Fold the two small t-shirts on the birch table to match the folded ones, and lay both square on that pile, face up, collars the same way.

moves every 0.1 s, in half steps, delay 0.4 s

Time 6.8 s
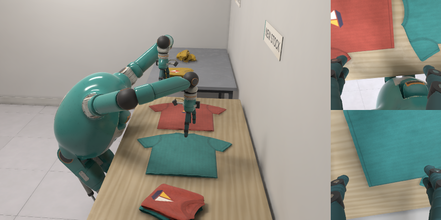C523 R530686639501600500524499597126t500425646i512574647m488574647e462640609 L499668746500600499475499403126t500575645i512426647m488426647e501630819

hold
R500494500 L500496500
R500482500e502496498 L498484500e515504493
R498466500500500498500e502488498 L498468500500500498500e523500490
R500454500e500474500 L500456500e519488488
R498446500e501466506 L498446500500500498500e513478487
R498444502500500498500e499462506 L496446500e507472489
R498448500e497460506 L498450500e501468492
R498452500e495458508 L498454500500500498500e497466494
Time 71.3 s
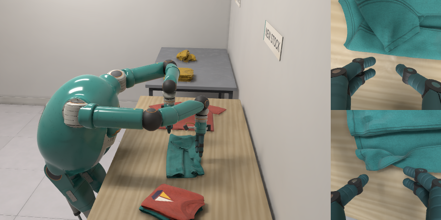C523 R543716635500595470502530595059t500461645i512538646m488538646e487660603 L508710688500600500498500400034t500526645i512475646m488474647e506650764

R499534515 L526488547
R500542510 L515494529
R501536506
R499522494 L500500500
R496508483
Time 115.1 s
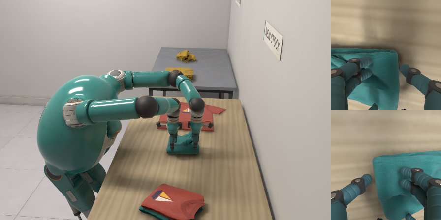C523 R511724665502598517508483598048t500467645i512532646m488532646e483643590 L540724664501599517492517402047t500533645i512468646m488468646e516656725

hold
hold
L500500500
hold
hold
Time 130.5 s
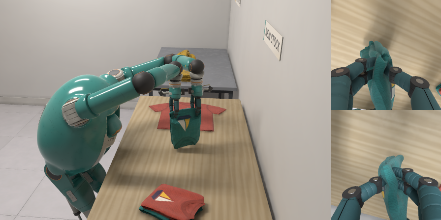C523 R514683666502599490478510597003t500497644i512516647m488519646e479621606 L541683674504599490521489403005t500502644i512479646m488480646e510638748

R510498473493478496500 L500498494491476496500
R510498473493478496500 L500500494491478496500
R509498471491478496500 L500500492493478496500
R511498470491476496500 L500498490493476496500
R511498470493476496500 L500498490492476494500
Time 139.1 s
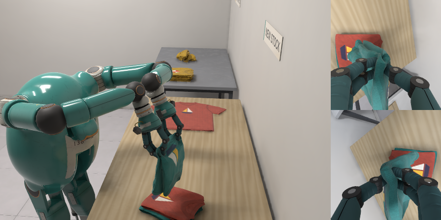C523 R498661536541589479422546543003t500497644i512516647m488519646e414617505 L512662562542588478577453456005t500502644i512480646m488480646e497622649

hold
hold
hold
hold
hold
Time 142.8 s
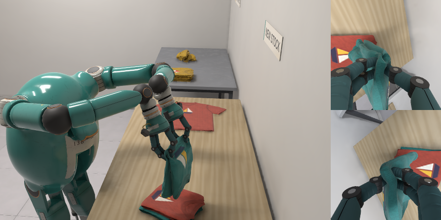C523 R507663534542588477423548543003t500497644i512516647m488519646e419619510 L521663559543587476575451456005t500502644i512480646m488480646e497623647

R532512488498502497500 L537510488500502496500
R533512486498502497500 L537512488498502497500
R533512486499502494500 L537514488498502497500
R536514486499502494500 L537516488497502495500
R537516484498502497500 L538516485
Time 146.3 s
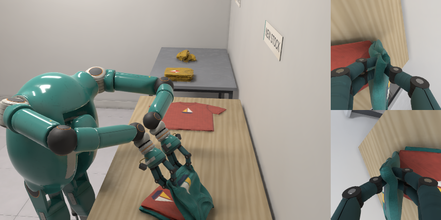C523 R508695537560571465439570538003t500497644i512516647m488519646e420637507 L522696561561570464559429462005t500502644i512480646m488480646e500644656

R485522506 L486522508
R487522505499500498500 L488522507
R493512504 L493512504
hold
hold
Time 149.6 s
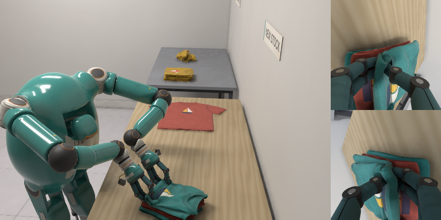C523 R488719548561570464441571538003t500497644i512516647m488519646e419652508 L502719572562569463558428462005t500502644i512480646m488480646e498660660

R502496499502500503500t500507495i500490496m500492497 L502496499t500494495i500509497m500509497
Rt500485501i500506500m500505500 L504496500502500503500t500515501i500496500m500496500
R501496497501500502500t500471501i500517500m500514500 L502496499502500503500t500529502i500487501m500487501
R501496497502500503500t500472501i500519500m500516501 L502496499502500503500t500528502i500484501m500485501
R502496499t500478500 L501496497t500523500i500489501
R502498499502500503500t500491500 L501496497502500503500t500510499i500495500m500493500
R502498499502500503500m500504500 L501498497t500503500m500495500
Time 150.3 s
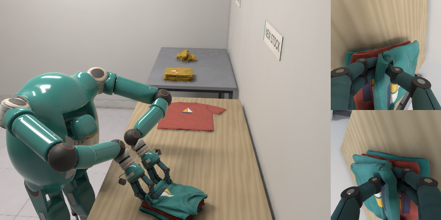C523 R488718548560571464440570538007t500493644i512516646m488519646e419652508 L503719572561571464559429461009t500506644i512480646m488480646e498660660

R502498499502500503500t500501500i500504500m500504500 L502496499502500503500t500499500m500496500
R502496499502500503500t500501500i500503501 L502496499
R502496499 L502496499502500503500m500499500
R502496499501500502500i500500501m500501500 L501498497m500501500
R502498499502500503500i500499500m500499500 L503498498501500502500m500502500
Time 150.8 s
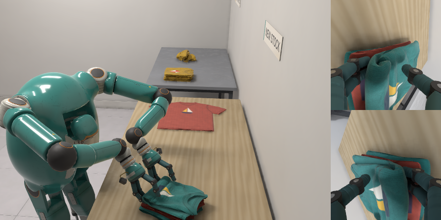C523 R488718547558574465438568539052t500464645i512533646m488533646e418651507 L503718572559573465561432460053t500536645i512466647m488466647e498658660

R503498498502500503500 L502498499502500503500
R503498498502500503500 L502496499502500503500
R500498500502500503500i500499500m500499500 L500498500502500503500
R491498505503500505500 L491500505503500505500e503490501
R483498510504498507500 L483500510504500507500e503488501
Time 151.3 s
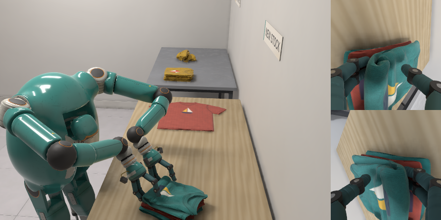C523 R489717547556576467436565540053t500465645i512535647m488535646e418649507 L504717572557575467563434459053t500535645i512466647m488465647e498657660

R479498512505498509500 L477498513505500509500
R476498514506500510500 L476498514506500510500
R476498514506502510500 L476498514506500510500
R475498512506500510500e502488499 L474498515506500510500
R471492514504500507500 L471494514505500509500
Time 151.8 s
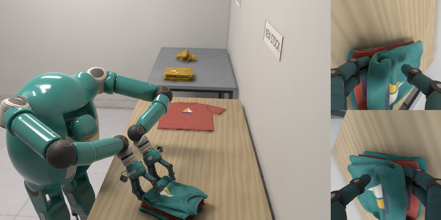C523 R487716548552580469432560542052t500465645i512534647m488535646e418648506 L501717573553579469566438457053t500535645i512466647m488466647e499655660

R469486515503500505500 L469486515
R474478515 L473476513501500502500
R481470511502500503500 L481472511502500503500
R492468507504500507500 L491470505504500507500
R498470501504500511500 L498470501506500510500
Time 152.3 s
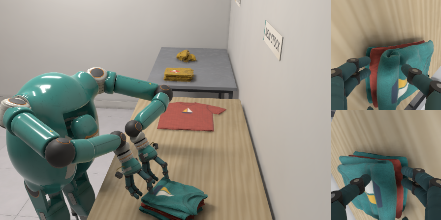C523 R479715552545585473428553545052t500465645i512534647m488535646e417646505 L494716577546584472571447454052t500535645i512466647m488466647e499654661

R502470499505500513500 L502470499507500512500
R502472499507500512500 L502470499505500513500
R503472498507500512500 L502472499507500512500
R503472498507500512500 L503472498507500512500e502472496
R503472498506500510500 L503472498506500510500
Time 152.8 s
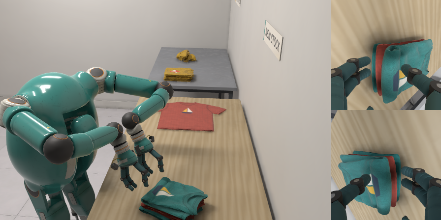C523 R476708554541588475425548546052t500465645i512534647m488535646e417642505 L490709579542587475574451453052t500535645i512466647m488466647e500650661

R502474499505500509500 L502474499506498510500
R502476499505500509500 L502478499505500509500
R502478499505502509500 L502480499504500507500
R502488499 L503486501503500505500
hold
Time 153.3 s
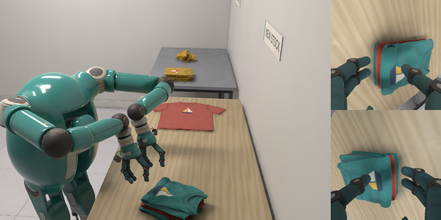C523 R476700554530594481420535548052t500465645i512534647m488535646e417636504 L490700579531593481579464450052t500535645i512466647m488466647e501643660

hold
hold
hold
B500501501
B499503501
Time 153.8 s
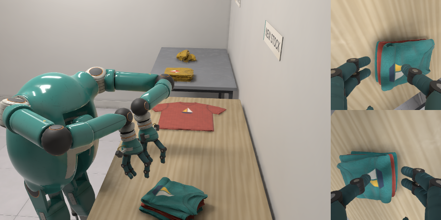C523 R476696554525595484419530550052t500465645i512534647m488535646e417634504 L491697579526595483580469449052t500535645i512466647m488466647e501641660

B498506502
B497508503
B496510504
L500500500 B495512504
B494513505
B493515506
B493518507
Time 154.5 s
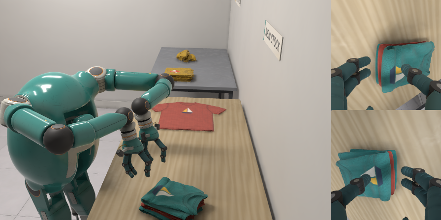C523 R477696558525595484418530549052t500465645i512534647m488535646e418634508 L491697583526595483581469450052t500535645i512466647m488466647e501641665

B492520508
B491522508
B490523509
B490525510
B489527511
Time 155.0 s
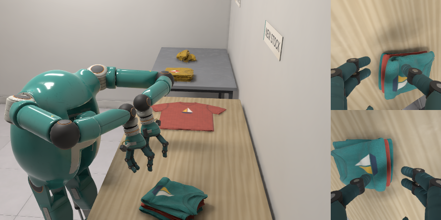C523 R480696568526595484417530547052t500465645i512534647m488535646e422634518 L493697594527595484582469452052t500535645i512466647m488466647e501641677

B488528511
B488529511
B487531512
B486533513
B486534513
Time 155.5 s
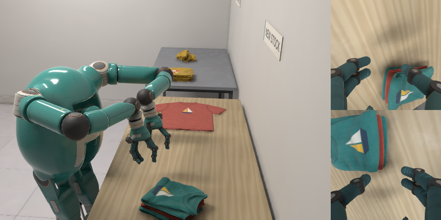C523 R483696584526595485416530545052t500465645i512534647m488535646e427634531 L495697610527595485583469455052t500535645i512466647m488466647e500641692

B485535513
B485536514
B485537515
B484538515
B484538515
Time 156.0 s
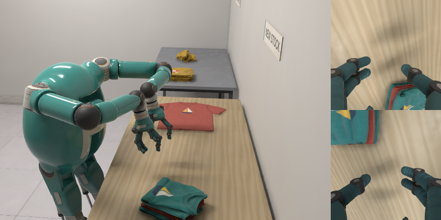C523 R487696610527595486414530540052t500465645i512534647m488535646e434634556 L498697637528595486586469459052t500535645i512466647m488466647e498641721

B484539515
B483539515
B483540515
B483540516
B483540516
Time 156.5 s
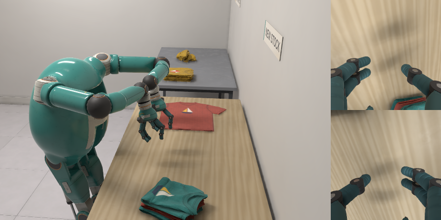C523 R489696638528595488411530535052t500465645i512534647m488535646e440634582 L499697665529595488588469464052t500535645i512466647m488466647e495641750

B483540516
B483540515
B483540515
B484540516
B484539516
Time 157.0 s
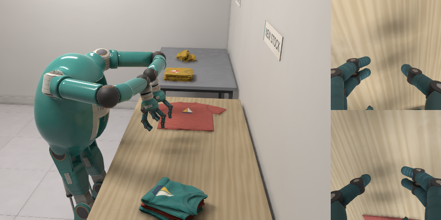C523 R490696668528595490409530530052t500465645i512534647m488535646e444634609 L499697695529595490590469469052t500535645i512466647m488466647e489641780

B484538515
B484538514
B484538514
B485536514
B485535514
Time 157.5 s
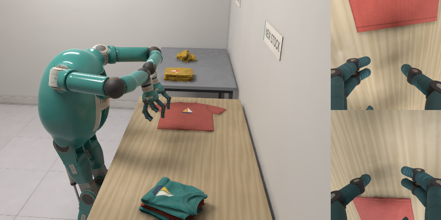C523 R490696698529595491408530525052t500465645i512534647m488535646e447634635 L496697725530595491592469474052t500535645i512466647m488466647e482641809

B486534514
B486533513
B487532512
B487530512
B488529511
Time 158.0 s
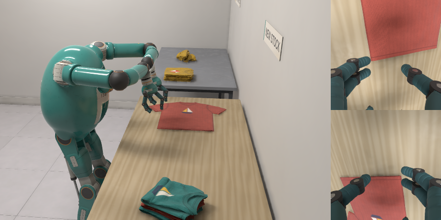C523 R488696722529595493407530520052t500465645i512534647m488535646e448634655 L493697750530595493593469479052t500535645i512466647m488466647e476641830

B489527510
B490525510
B490524510
B491523509
B492520508
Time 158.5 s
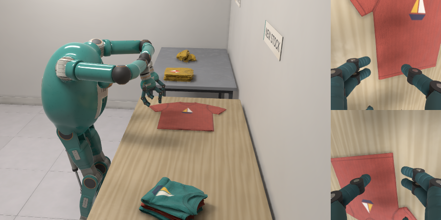C523 R485696747530595494406530515052t500465645i512534647m488535646e448634680 L488697775531595494594469484052t500535645i512466647m488466647e466641856

B492518507
B493516506
B494515505
B495513505
B496510504
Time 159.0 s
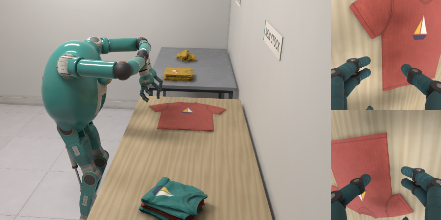C523 R482696764530595495405530512052t500465645i512534647m488535646e448634695 L485697792531595495594469487052t500535645i512466647m488466647e460641871

B497508503
B497506502
B498504502
hold
hold
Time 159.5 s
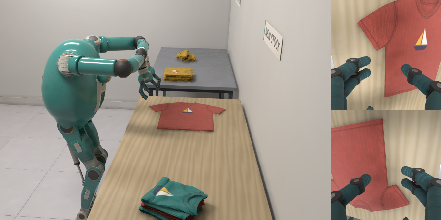C523 R480696773530595496405530510052t500465645i512534647m488535646e447634703 L482697802531595496594469489052t500535645i512466647m488466647e457641879

hold
R505508490500500502500t500505500i500495500m500495500 L500508504500500502500t500495500i500505500m500505500
R509516481500500504500 L501516512500500504500
R514524475500500506500t500505500i500495500m500495500 L501524516501498508500t500495500i500505500m500505500
R518530469500498506500t500505500i500494500m500495500 L501528516501498508500t500495500i500505500m500505500
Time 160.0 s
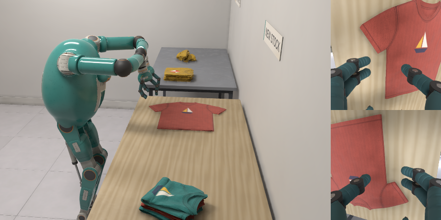C523 R480696775530595496405530510052t500465645i512534647m488535646e447634704 L482697803531595496594469489052t500535645i512466647m488466647e456641881

R521534460501498508500t500501500i500499500m500499500 L502534520501498510500t500497500i500502500m500502500
R523538456503498510500t500505499i500495499m500496499 L502538524501498510500t500491498i500507499m500507499
R525540454503500510500t500502500i500498500m500497500 L502540526501498512500t500497500i500502500m500502500
R524542452501500510500t500504499i500496499 L502542526503500512500t500493499i500506499m500506499
R524542452501498510500t500500501i500500501 L502542526503498512500t500503501i500499500m500499500
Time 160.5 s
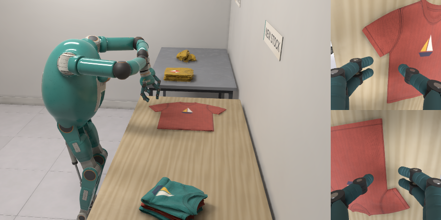C523 R483702768526597496404526509039t500471645i512527647m488528647e445638699 L482702807526597497596474490040t500529646i512472647m488472647e455644883

R526542452501498510500i500501500 L500542524501498512500
R525542454501498508500i500501500 L502540524501498512500
R523540456501498508500 L502538524501498510500
R519534460501500508500 L502534522501498510500
R518530467502500506500 L502532520501498510500
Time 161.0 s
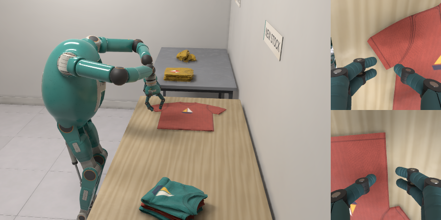C523 R490713756516599498402516509034t500474645i512525647m488525646e442644693 L482714814515599499599485491031t500524645i512476646m488476646e452649887

R516526473500500506500 L501526516501500508500
R512520477500498504500 L499520512
R507510487500498502500 L500510506500500502500
hold
hold
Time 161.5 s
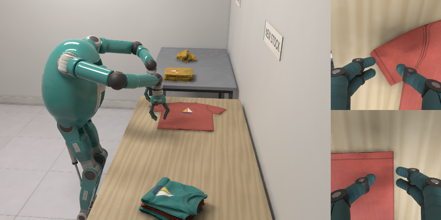C523 R495723745509600500401509508035t500474646i512525646m488525646e441649692 L483723820505600500600495493035t500527646i512475646m488475646e451654889

hold
hold
R498506502 L500506500
R496514502 L502514500
R496520502 L502520500
R498522500 L502522500
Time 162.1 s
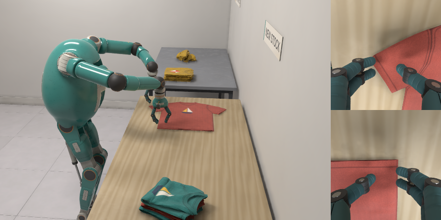C523 R497725743507600500401507507035t500474646i512525646m488525646e441649692 L483725821503600500600497492035t500527646i512475646m488475646e450654889

R498520500 L502522500
R498516500 L502518500
R498508500
hold
R500500500
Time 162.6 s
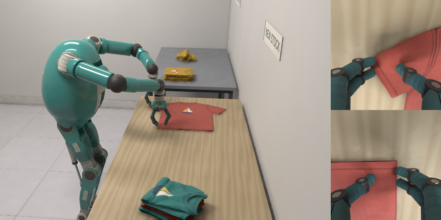C523 R496729743507600500400507507035t500474646i512525646m488525646e441652692 L483730821503600500600497492035t500527646i512475646m488475646e450656888

hold
L500502502
R500504500 L500504500
R500506500 L500506500
R500506500 L500506500
R500506500 L502506500
R500508500 L500506500
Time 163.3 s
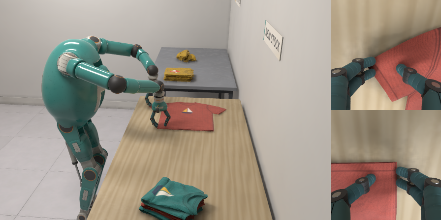C523 R496731743507600500401507507035t500474646i512525646m488525646e440653692 L483732821503600500600497492035t500527646i512475646m488475646e450658888

R500508500 L500508500
Lm500500501
R502508500m500501501
Ri500501501
hold
